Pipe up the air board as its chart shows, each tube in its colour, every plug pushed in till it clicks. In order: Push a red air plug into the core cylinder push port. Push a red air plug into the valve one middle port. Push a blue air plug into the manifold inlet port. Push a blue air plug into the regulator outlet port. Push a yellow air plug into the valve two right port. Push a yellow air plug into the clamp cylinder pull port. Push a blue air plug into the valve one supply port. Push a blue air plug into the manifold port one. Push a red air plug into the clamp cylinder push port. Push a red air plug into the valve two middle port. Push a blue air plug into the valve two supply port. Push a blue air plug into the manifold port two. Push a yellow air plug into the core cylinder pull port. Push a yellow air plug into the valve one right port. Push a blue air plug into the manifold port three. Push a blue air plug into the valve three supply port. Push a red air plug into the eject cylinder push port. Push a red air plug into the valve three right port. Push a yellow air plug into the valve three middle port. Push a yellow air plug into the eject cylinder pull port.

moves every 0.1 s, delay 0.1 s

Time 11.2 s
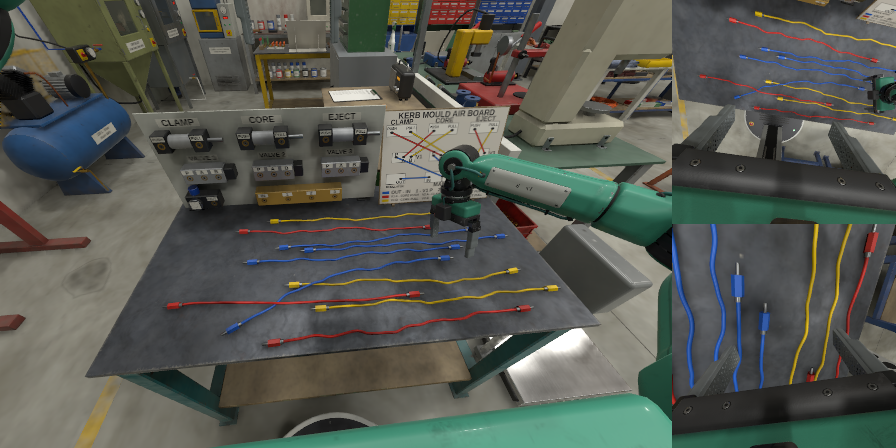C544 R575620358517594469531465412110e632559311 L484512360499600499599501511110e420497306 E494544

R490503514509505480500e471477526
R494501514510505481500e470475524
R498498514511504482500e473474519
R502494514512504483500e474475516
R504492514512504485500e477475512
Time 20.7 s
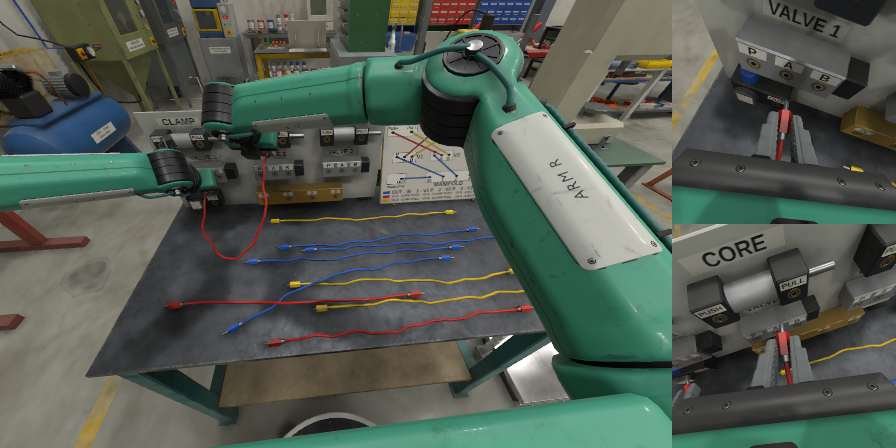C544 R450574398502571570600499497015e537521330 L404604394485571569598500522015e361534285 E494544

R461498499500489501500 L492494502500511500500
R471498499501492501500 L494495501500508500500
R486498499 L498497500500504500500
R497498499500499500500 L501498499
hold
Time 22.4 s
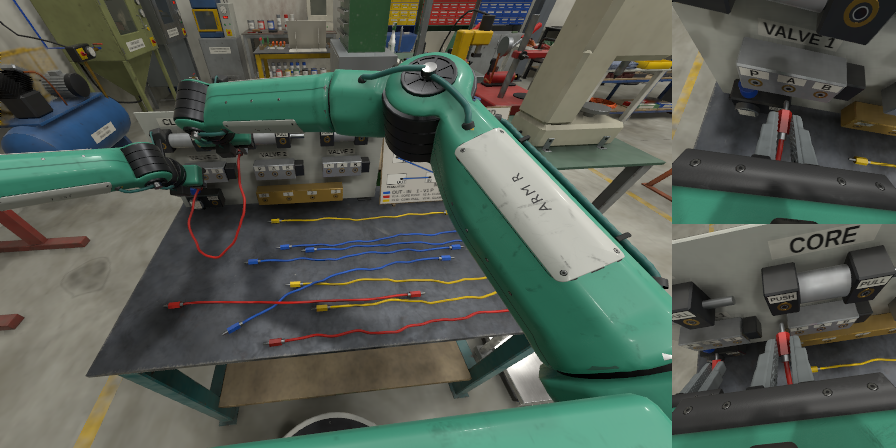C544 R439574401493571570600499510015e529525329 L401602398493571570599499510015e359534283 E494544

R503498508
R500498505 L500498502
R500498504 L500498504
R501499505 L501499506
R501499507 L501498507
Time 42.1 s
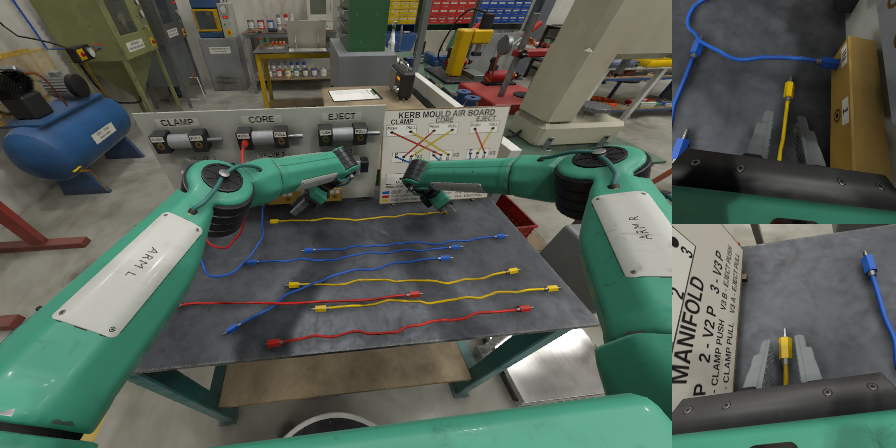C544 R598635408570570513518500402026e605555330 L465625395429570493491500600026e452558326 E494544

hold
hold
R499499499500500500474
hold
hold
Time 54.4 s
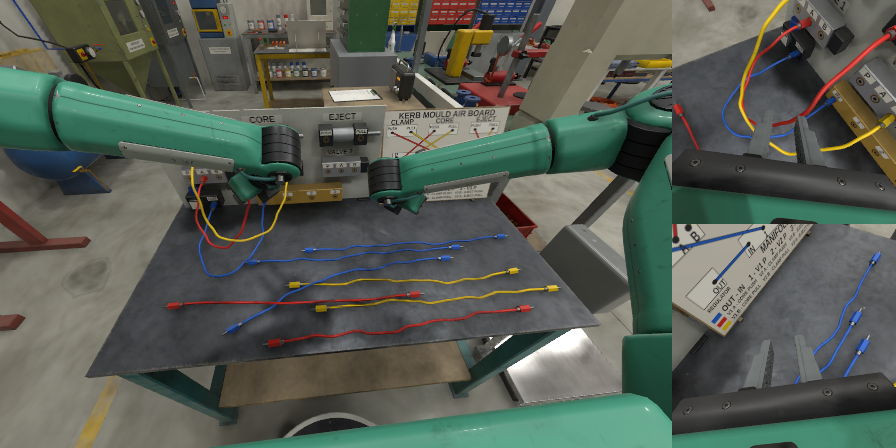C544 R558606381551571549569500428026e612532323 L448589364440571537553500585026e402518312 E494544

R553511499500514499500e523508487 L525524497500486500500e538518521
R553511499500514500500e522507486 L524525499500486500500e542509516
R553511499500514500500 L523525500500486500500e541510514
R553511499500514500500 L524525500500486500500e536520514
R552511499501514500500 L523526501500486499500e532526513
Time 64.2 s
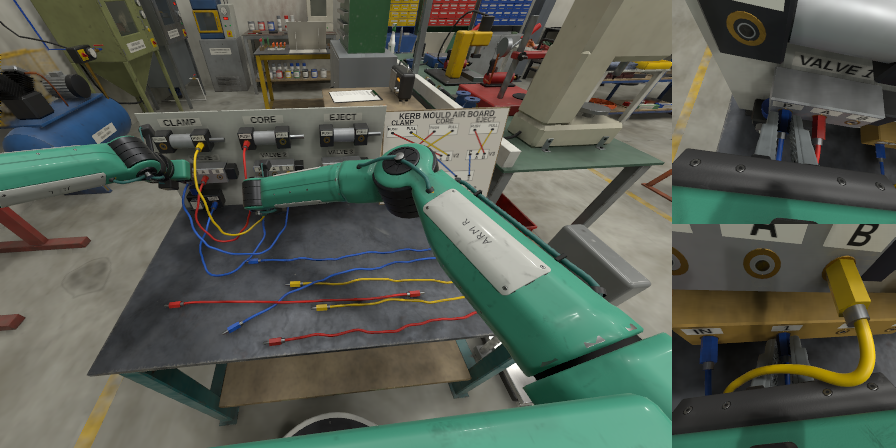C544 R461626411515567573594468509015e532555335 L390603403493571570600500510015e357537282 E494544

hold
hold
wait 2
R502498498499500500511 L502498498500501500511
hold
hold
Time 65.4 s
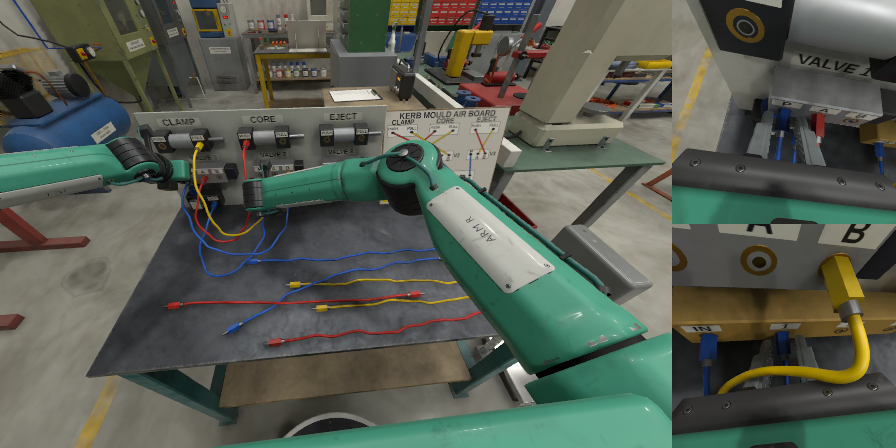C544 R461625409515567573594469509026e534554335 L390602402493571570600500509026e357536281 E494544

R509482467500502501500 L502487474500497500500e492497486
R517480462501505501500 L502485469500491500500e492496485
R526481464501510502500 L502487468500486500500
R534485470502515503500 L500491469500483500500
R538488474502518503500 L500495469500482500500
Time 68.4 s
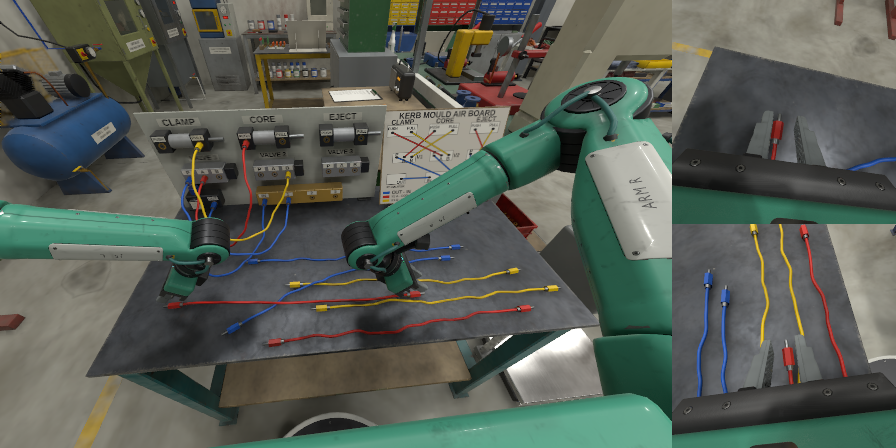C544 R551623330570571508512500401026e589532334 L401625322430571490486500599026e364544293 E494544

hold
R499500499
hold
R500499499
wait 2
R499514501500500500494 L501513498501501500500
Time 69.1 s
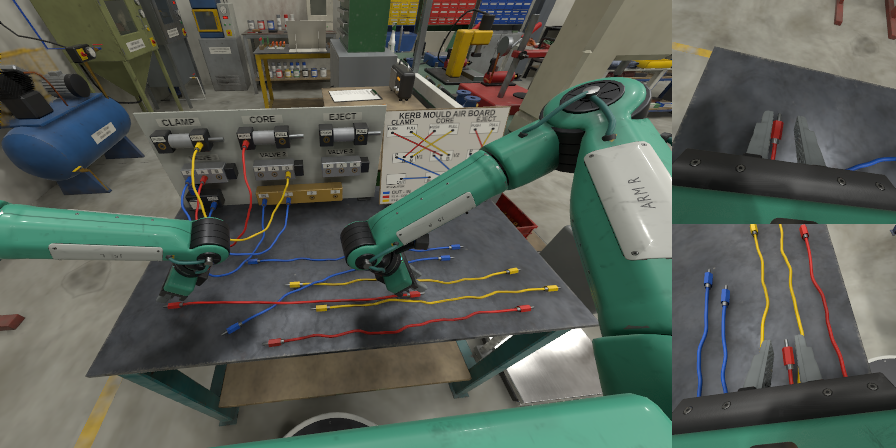C544 R551623330570571508512500401026e589532334 L401624322430571490486500599026e364544293 E494544

R498528502 L502524498501502500500
R499527502 L501518498
R500517500
R500509499501500501500 L501499498
R500504500 L501500499
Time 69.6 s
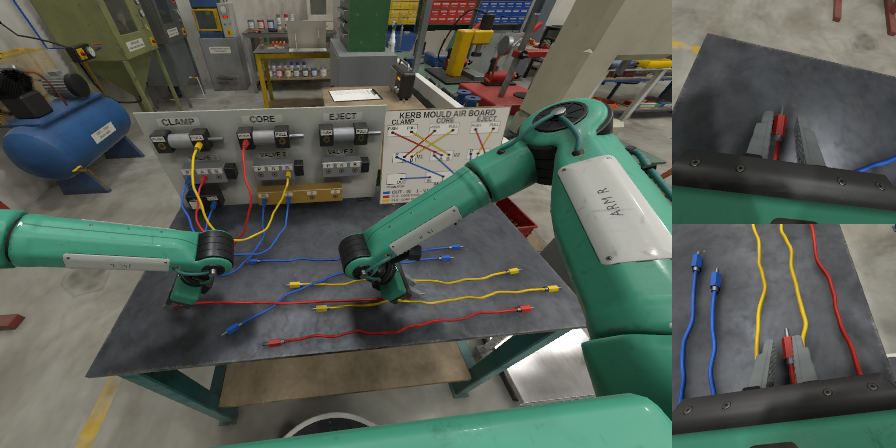C544 R550634331571570508511500401020e586540336 L401632321430571491487500599026e365547294 E494544

R500502502 L501507499
R500502503 L500514500
R501504502 L500513500
R501506500 L501509499
L501504499
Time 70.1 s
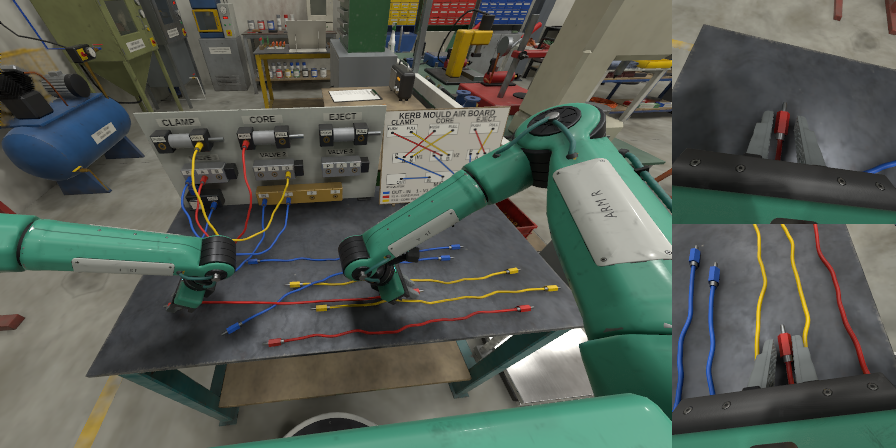C544 R550636332570571508511500401020e585542336 L401637321430571491487500599026e366551296 E494544

hold
hold
R501500499500500500480 L501499499500500500474
hold
hold
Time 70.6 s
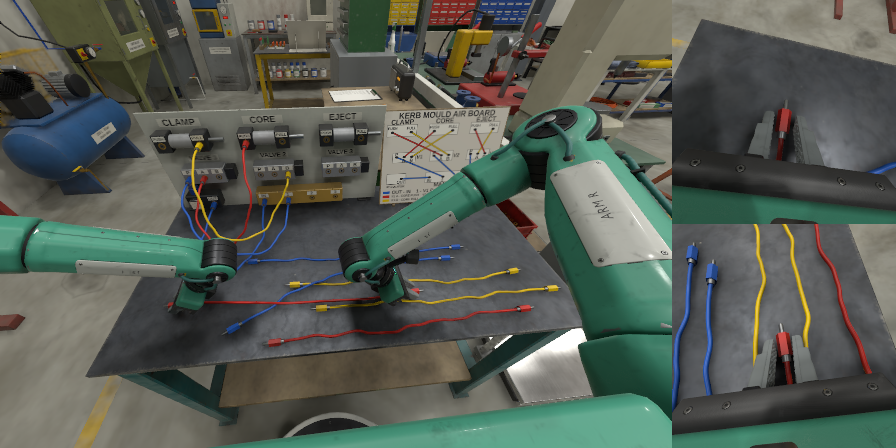C544 R550637332570571508511500401015e585542337 L401638321430571491487500599015e366551296 E494544

hold
R501497499 L500497499
R500486500500498500500 L500489499500501500500
R499473502500495500500e502479496 L500479500500503500500
R495461505500490500500e501469493 L500470503500509500500
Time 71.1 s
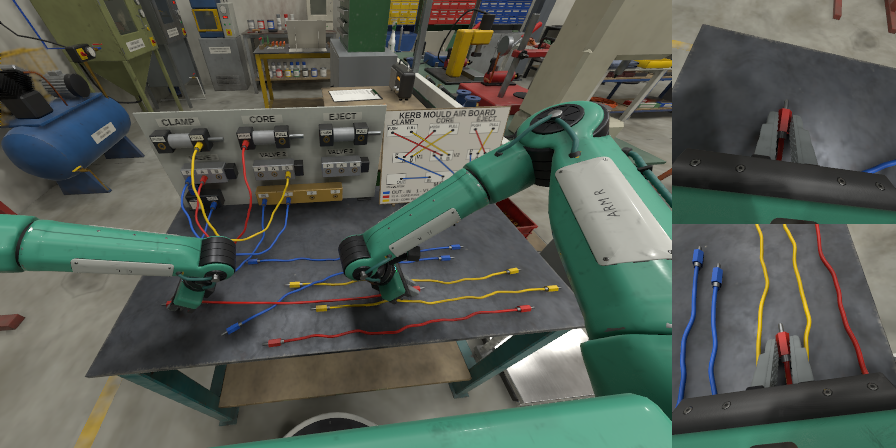C544 R550631333570571511515500401015e586537335 L401633321430571493490500599015e365548294 E494544

R490455510500486500500 L499465505500515500500e494476489
R483455516500484500500 L497463510500518500500
R477459522500483499500 L496464515500518501500
R472465525500482499500 L495468520500518501500
R468469528500482500500 L494469523500518500500
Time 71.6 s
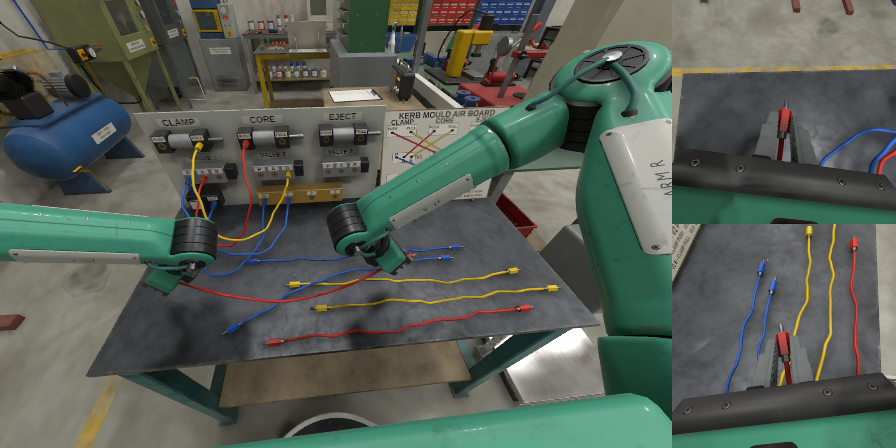C544 R539608343564570531544499410015e583520331 L399615329431571515522500598015e360536287 E494544

R465473529501483501500 L493470524500518500500
R464476529501483500500 L494472526501518500500
R462479530500482500500 L494475529501518501500
R460482531500482501500e480492499 L493476530500518501500e493490483
R459485531500483501500 L493477531500518500500e493492483
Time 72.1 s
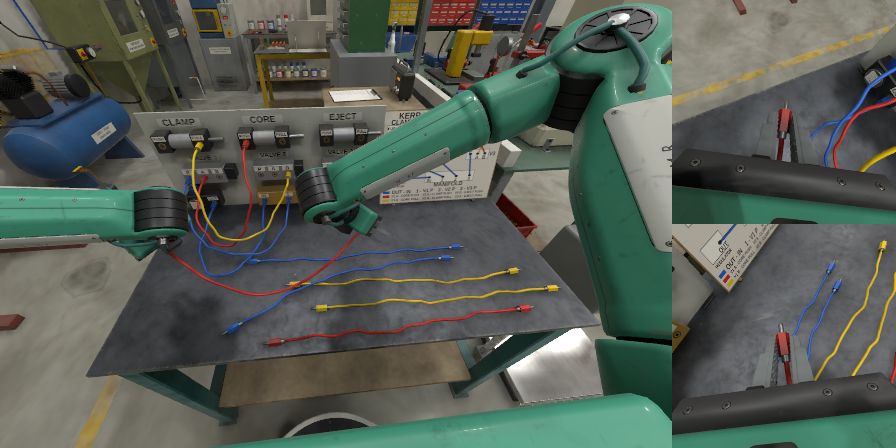C544 R518595360550571550571499430015e573514330 L395600344440571537554501584015e355529276 E494544

R459488530501483500500 L493478531500518500500e490503484
R458491530501482500500 L493479531501518500500e489511485
R457493530500482501500 L493480531501518500500
R457495530500482501500 L493481532500518500500
R456497529500482501500 L493481533500519500500
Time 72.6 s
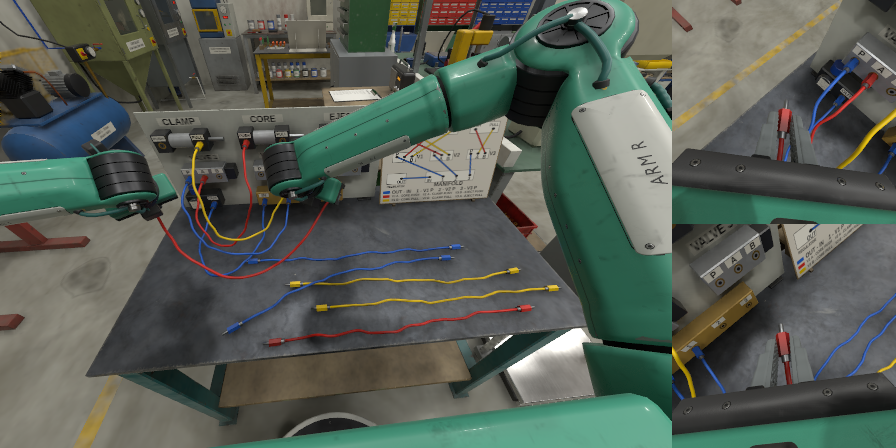C544 R494590377531571564590499457015e562514331 L391590362457571555579501561015e351531268 E494544

R456501528500482501500 L493482532501519500500
R455505527501482501500 L493483532501518500500
R455509526501482501500 L493484532500518500500
R456512525500482501500 L493484532500518500500e502497503
R459515523500483501500 L493485531501517500500
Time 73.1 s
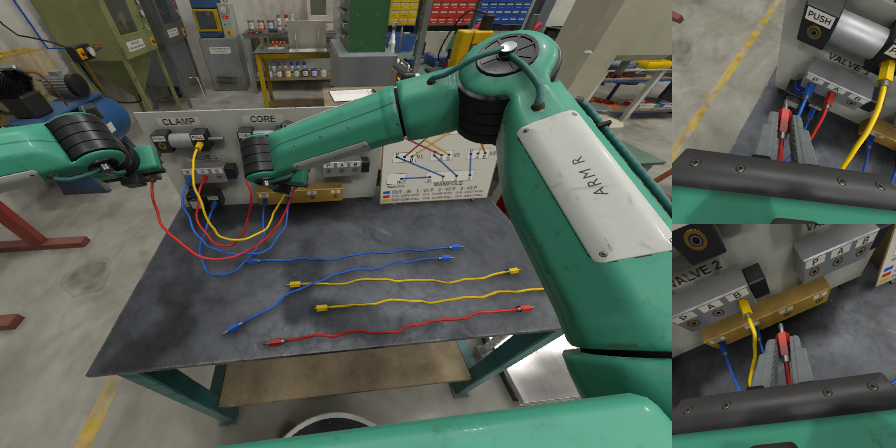C544 R469594392509571570599499489015e550523333 L386581381479572566595500531015e350531265 E494544

R462517520500484501500 L494486528501516500500
R469516514500487501500 L496489522500513500500
R477512510501490501500 L498491516500510501500
R489506505 L500494508
R498502500 L501496502501502500500
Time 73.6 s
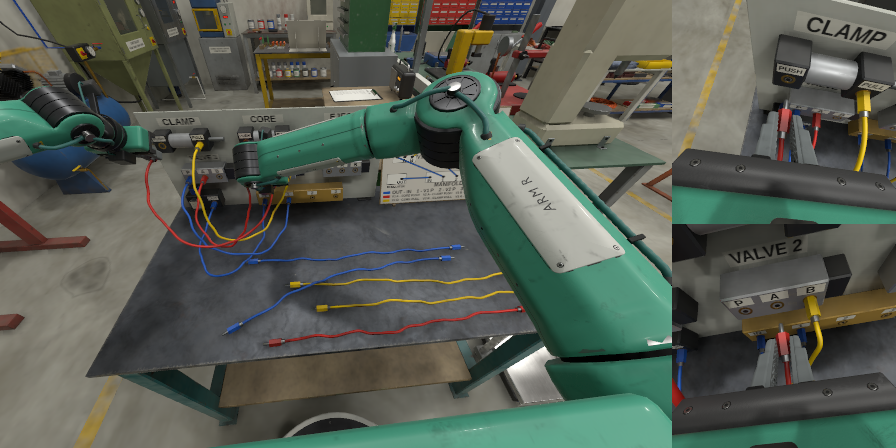C544 R454601400493570571600500510015e542531334 L384577392493571570600501510015e351531268 E494544

R501499499500500500500 L501498499
hold
hold
hold
hold
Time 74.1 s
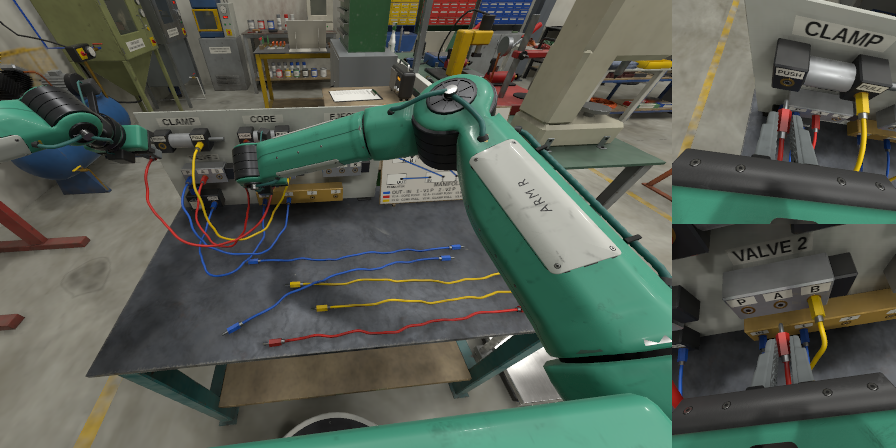C544 R454601400493570571600500510015e542532335 L383577392494571570600500509015e351531268 E494544

R502499498
hold
R502498499
hold
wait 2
R501498508 L499498507
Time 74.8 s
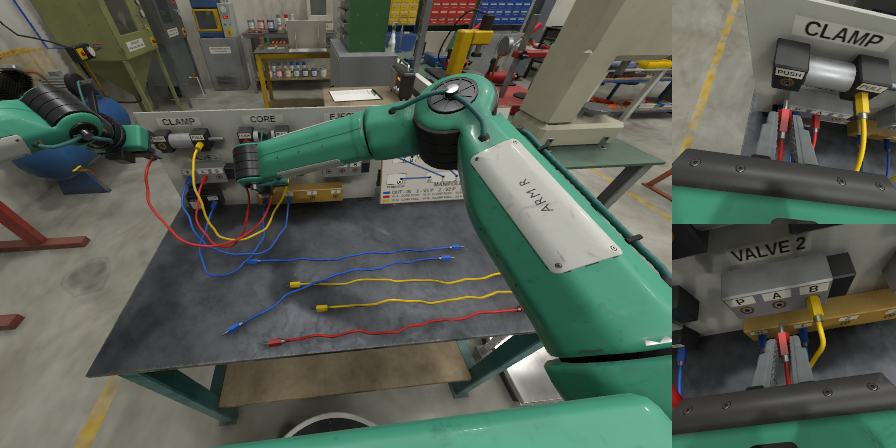C544 R454601400494570571600500510015e542531335 L383577392493571570600500509015e351531268 E494544

R501497516 L498498514
R501498515 L499498514
R501498509 L500498509
R501498506 L500498505
R500498506 L500498505
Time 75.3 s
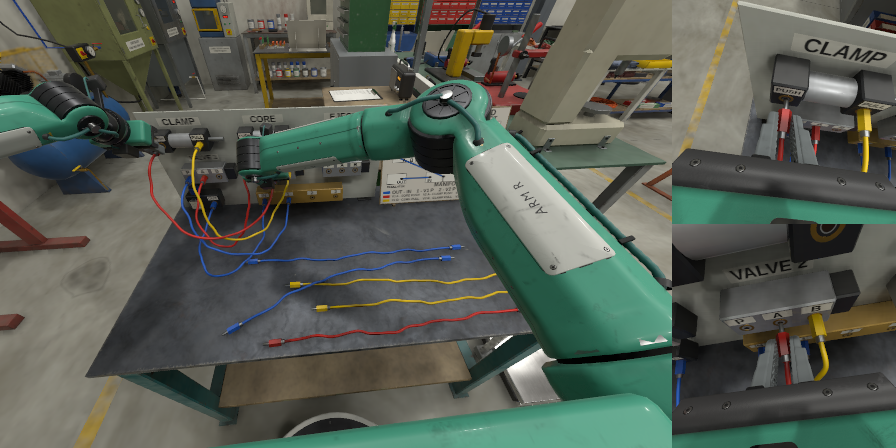C544 R454600406494570571600500510015e541534335 L382576398493571570600500509015e353531272 E494544

R500499508 L500499508
R500499511 L500499511e508496512
R500499512 L500499512
R500499512 L500499512
R500499512 L500499511
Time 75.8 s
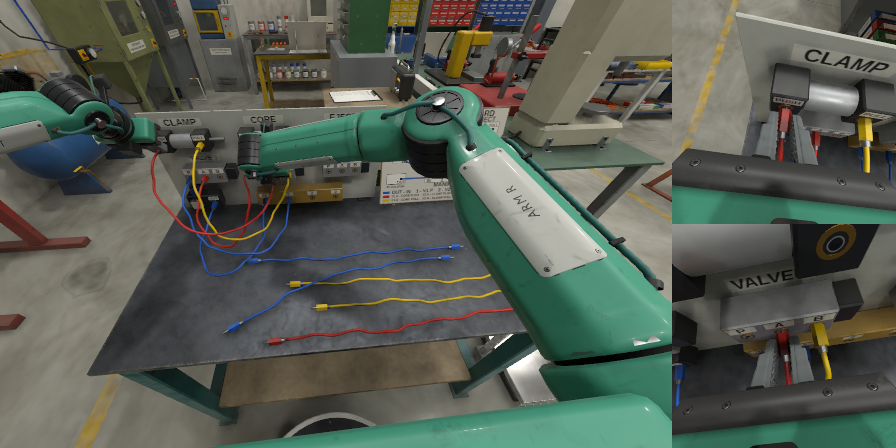C543 R453600411494571570600499509015e538536336 L382576403494572569600500509015e356530278 E494544

R500499507 L500499506
R501499503502499501500 L501499502
R502499498 L501499497
R502499498 L501499497501500500500
R502499498
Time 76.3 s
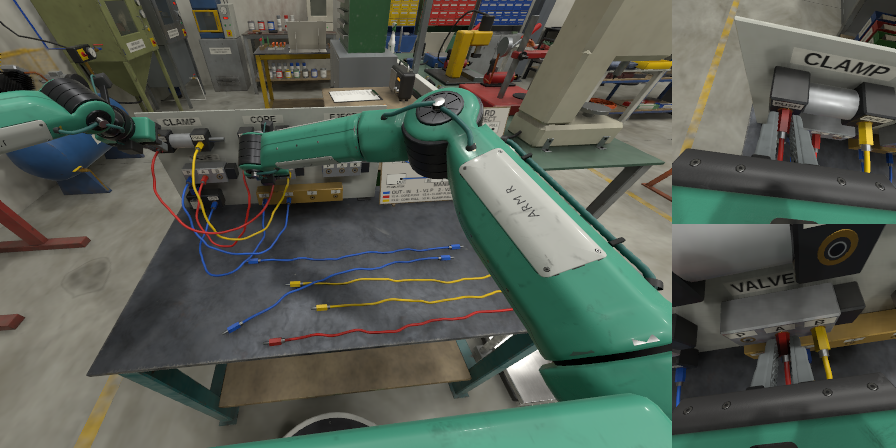C544 R453600409493570571599500510015e540535335 L382576402493571570600500509015e355530275 E494544

hold
hold
R502499499500500500511 L502499498500500500511
hold
hold
hold
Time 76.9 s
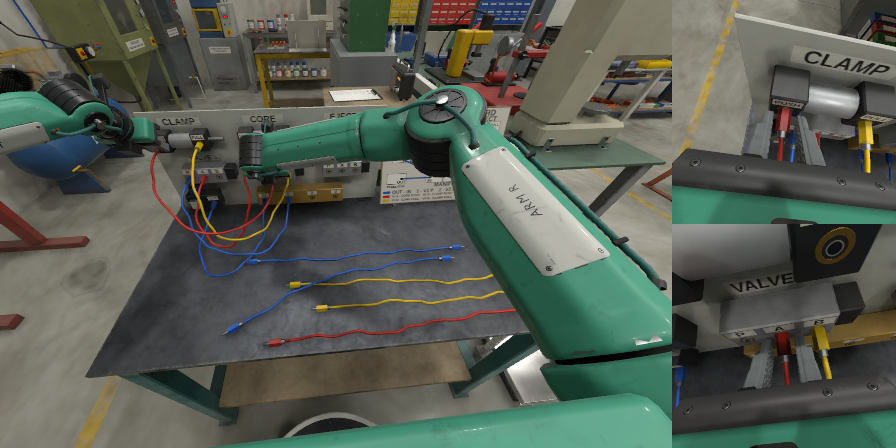C544 R454600409493570571599500510026e540535335 L382576401493571570600500509026e355530275 E494544

R502495491 L501495492
R503488477 L502489481500499500500
R507482467500503500500 L503484470500494500500
R512482462500507500500e505478495 L504483464500487500500
R520485463500511500500 L505487463500483500500
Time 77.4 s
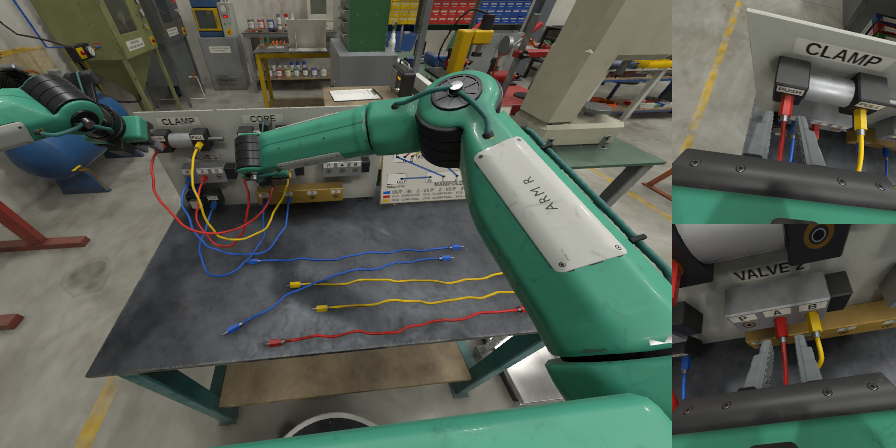C544 R456595399495570571600500507026e544526334 L383572392489571569599500516026e351528267 E494544

R528489467500513500500 L508493464500481500500
R534494470499515500500 L511498464499481500500
R538497472499515500500 L513501464499481500500e503491500
R540499475500515499500 L514505463500481500500e506490504
R541501477500516499500 L517508464500481501500
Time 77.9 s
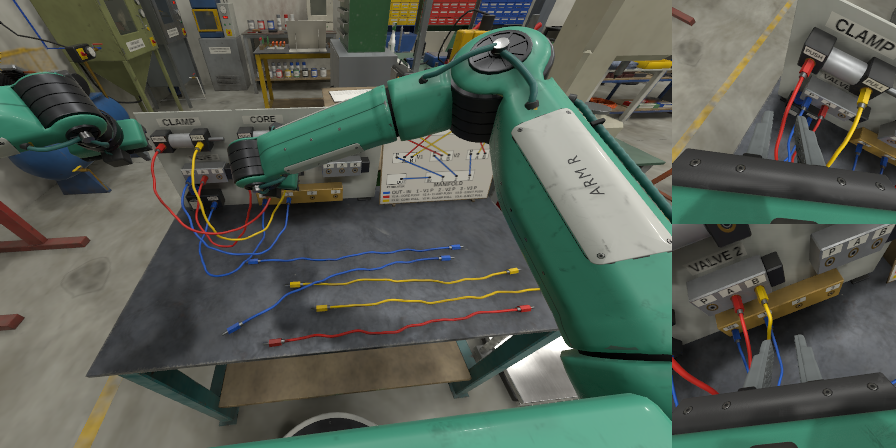C544 R472591382512570570598500482026e552518332 L387570373466571561587500549026e351525264 E494544

R543504480499516500500 L518511466499481500500
R545506483499516500500 L518514468499480500500
R545508485500516500500 L520516469499480500500
R545510487500515500500 L521518470499481500500
R545511488499515499500 L521519471499481500500
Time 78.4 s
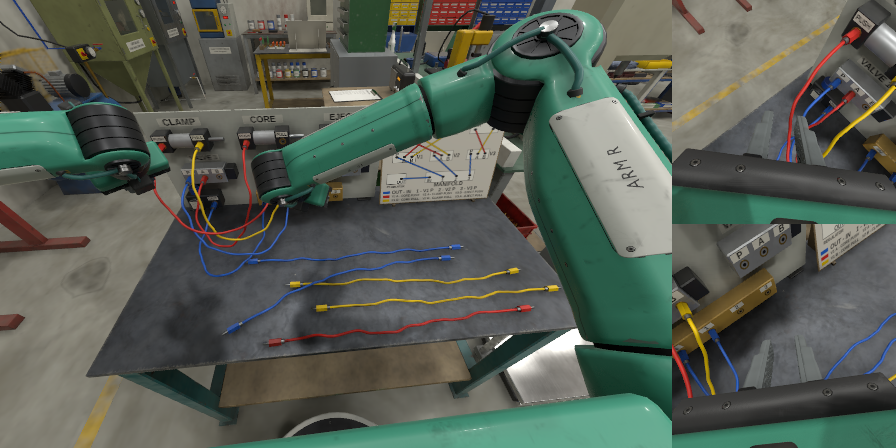C544 R495595373532570564589501455026e563516332 L397577355446571545564500577026e357521273 E494544

R545512489499516499500e518503501 L521520472499481500500e520495529
R544512490500516500500 L521521473500481500500e522497530
R544512490500515500500 L522521473500481500500
R544512490500515500500 L523522473499481500500e525499530
R544513491500515500500 L522522474499481500500e529493528
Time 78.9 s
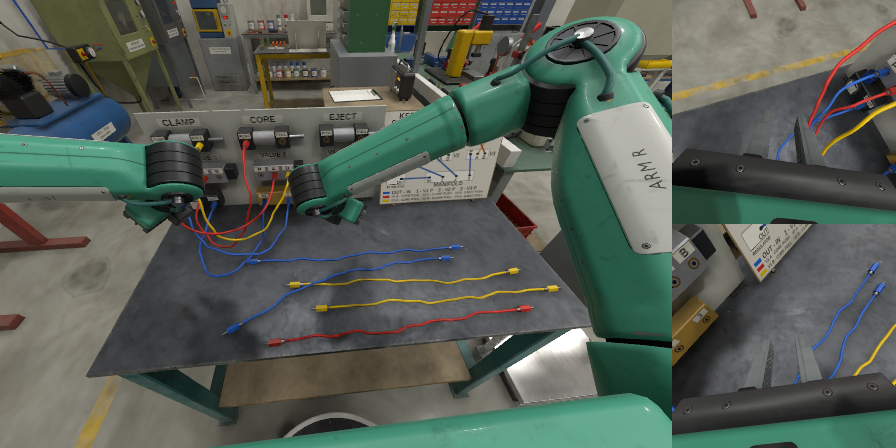C544 R519602368548571552573500431026e575519332 L408589340433571523533500594026e368520288 E494544

R543513492500515500500 L522522475500481500500e527498527
R543513492500515499500 L523522475500481500500e528498526
R542514493500515499500 L523523476500481499500e530499525
R543515494500515500500 L523524477500481499500e526507524
R543514494500515500500 L523524478500481499500
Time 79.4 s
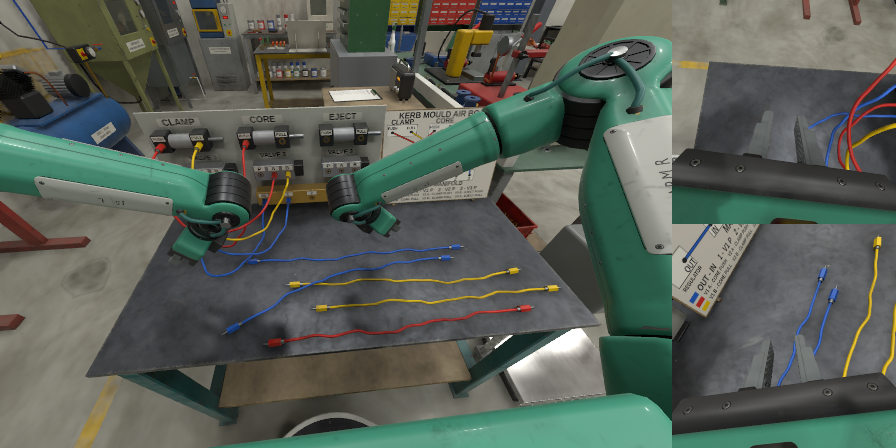C544 R542610364561570536550500414026e589523331 L420602327429570498497500600026e383519302 E494544

R542514493500515500500 L524524478500481500500
R541514493500515500500 L524525478500481500500
R541514494500514500500 L524525478500481499500
R540513495500514500500 L523524478500481499500
R538512495500514500500 L522523480500482500500
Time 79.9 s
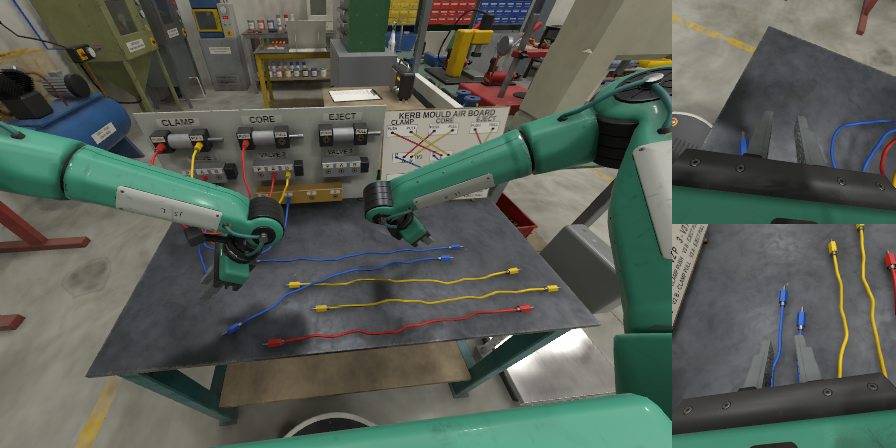C544 R566618361569571517524500403026e604529327 L433616315434571473462500592026e392530312 E494544

R533511495500512500500e518507493 L519520483500485499500
R526509495500509500500 L515515486500488499500
R516504497500506500500 L510510490500492499500
R506501498
hold
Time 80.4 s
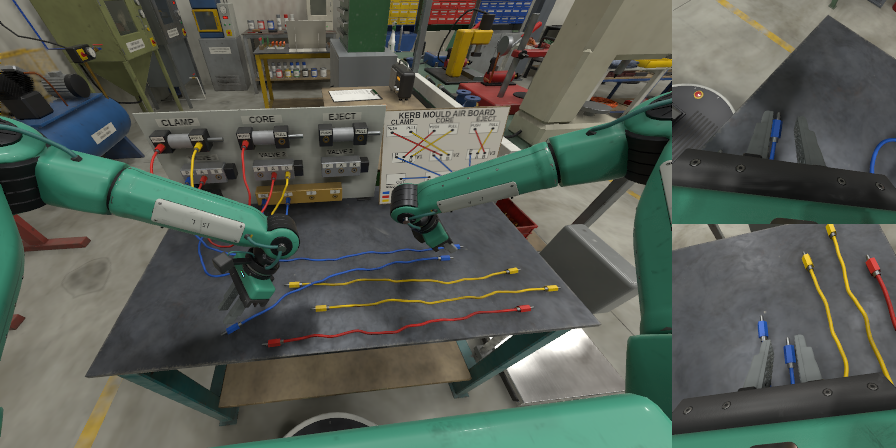C544 R580623360570571505507500400026e611532324 L441624308442571459442500582026e395537315 E494544

R499499499 L499499499500500500500
hold
hold
hold
R498499499 L498500499
hold
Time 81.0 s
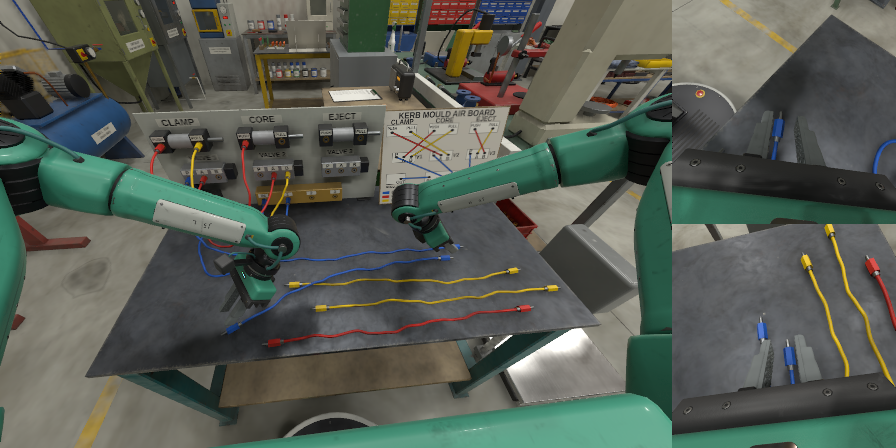C544 R580623359570571505507500400026e610532324 L441624308442571459442500581026e394537315 E494544

hold
hold
R498512498 L500513499500501500500
R497525497501501499500 L500526498500502500500e508515507
R498527498 L499527499
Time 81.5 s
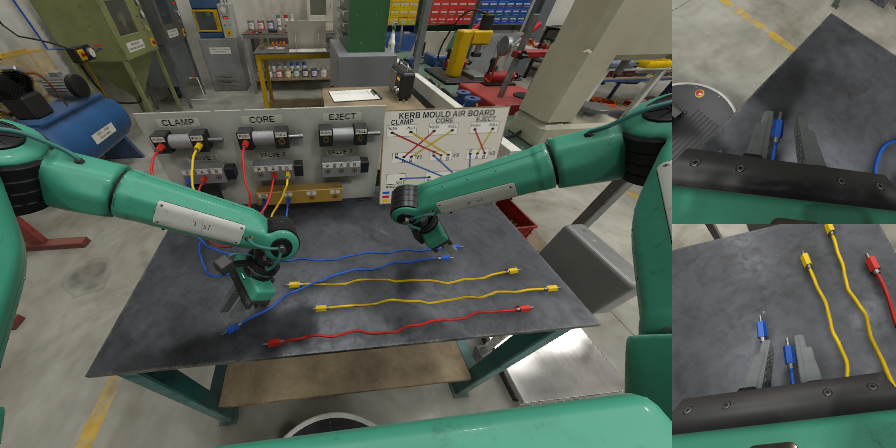C544 R579627359571571505507500400026e608535327 L441628308442571459443500582026e396540317 E494544

R499520499e498518505 L499521500
R500513498e503519502 L500514498
R500508498e503515501 L500508498
Re501508501
hold
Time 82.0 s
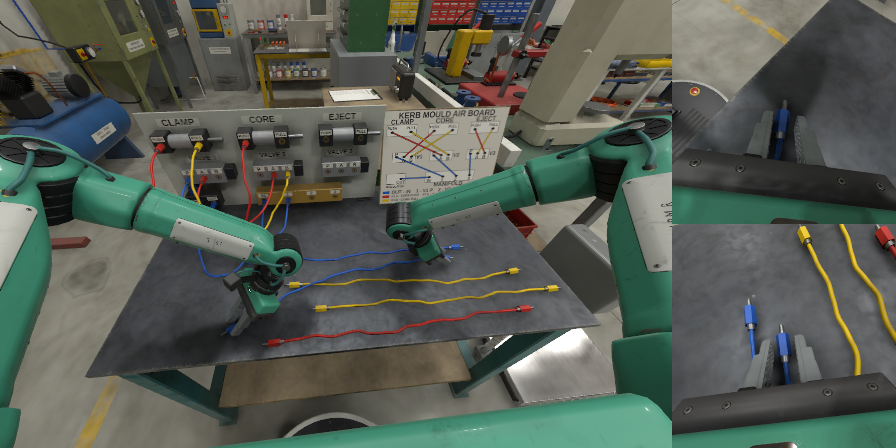C544 R579636359571570504506500400026e609543328 L441637307441570460444500583026e397545318 E494544

L500500499
R500500499 L500500499
R500499499500500500474 L500499499500500500474
hold
hold
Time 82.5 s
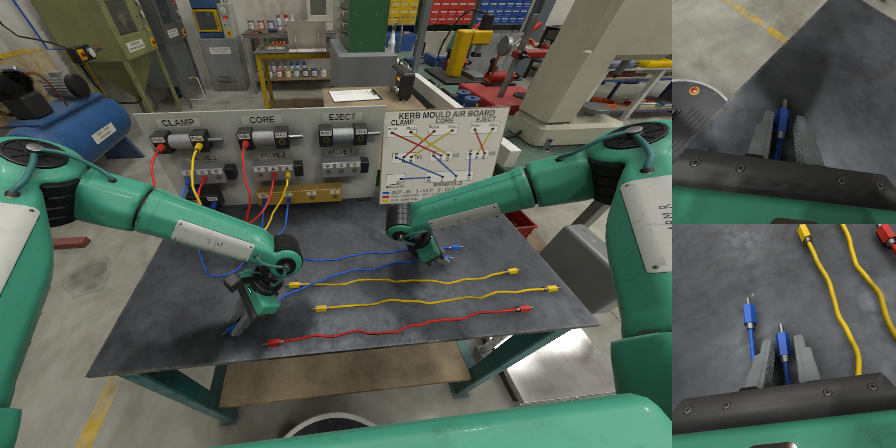C544 R579637359571570504506500400015e609543327 L441638307441570460444500583015e398545318 E494544

hold
R499493499500499500500 L499493500500501500500
R499481500 L499482500500503500500
R497469502500496500500 L498473501500507500500
R494462504500490500500 L496466503499513501500
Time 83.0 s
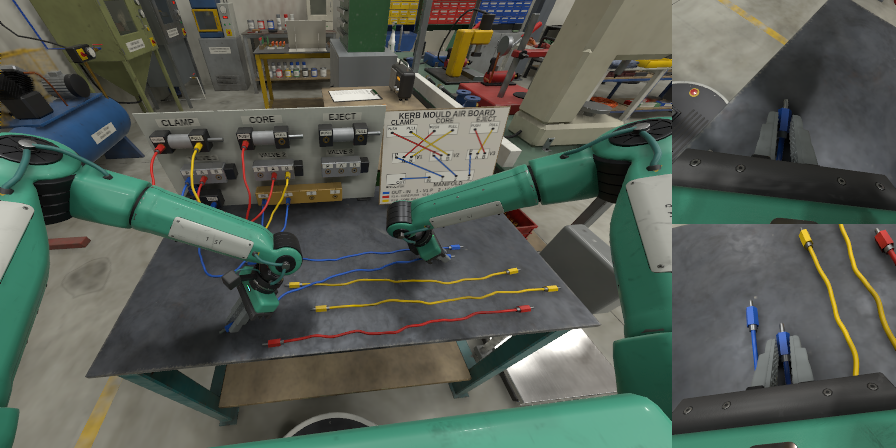C544 R578631359571570506508500400015e611539326 L441633308440571462446500584015e397540317 E494544

R489461508500487500500 L493464508498517501500
R484463511500486500500 L491464512498519501500
R480466514500486499500 L489466515498519502500
R476468515500486499500 L488468518498518502500e499470490
R472471516500485500500 L488469521498518501500e506463488
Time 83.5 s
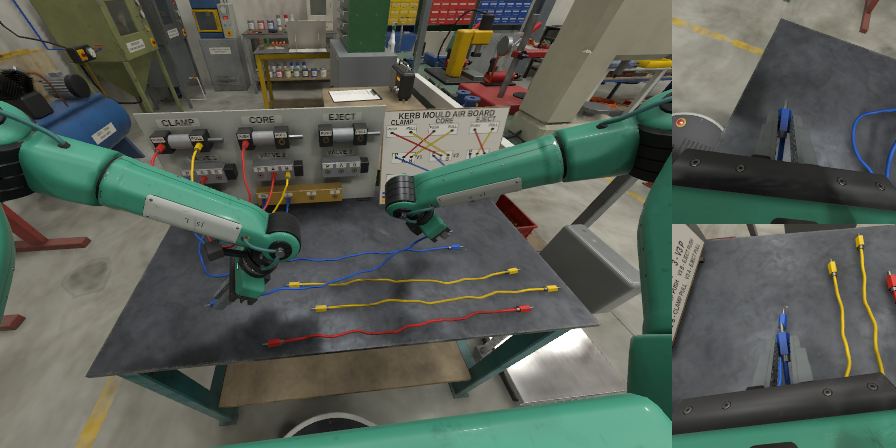C544 R570612365567570523532500405015e609527324 L436614314430568481477503597015e396526313 E494544

R470475516500485500500 L489470523498518501500e503466487
R468478517500486500500 L489472525498518502500e497477488
R466481518500486500500 L488475528498519501500e492483487
R464483519501485501500 L488477530498519501500
R463486518501485501500e478492506 L489479530499518501500
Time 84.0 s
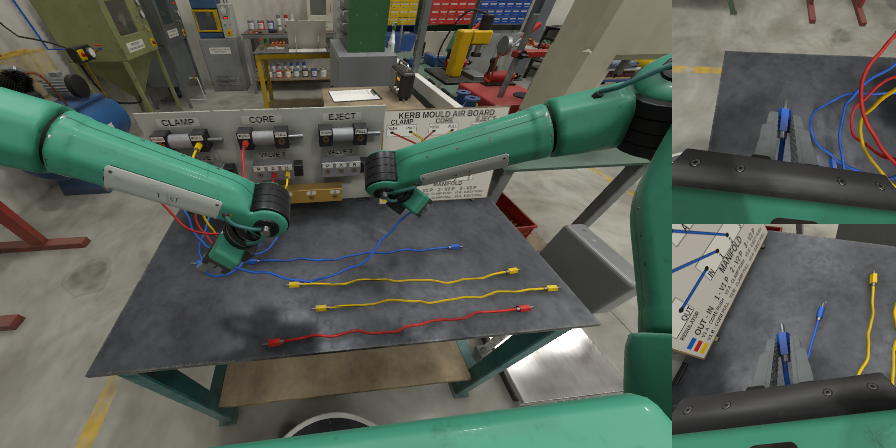C544 R553599375559570540557500418015e599521326 L430599329426567504512507599015e394512305 E494544

R462489517500486500500 L490480532499518501500
R461491518500486500500 L491482533498519501500
R461494518500485500500 L492483534498519501500
R462496517500485500500 L495485535499518501500
R461498517500485501500 L497486537499518501500e491503495
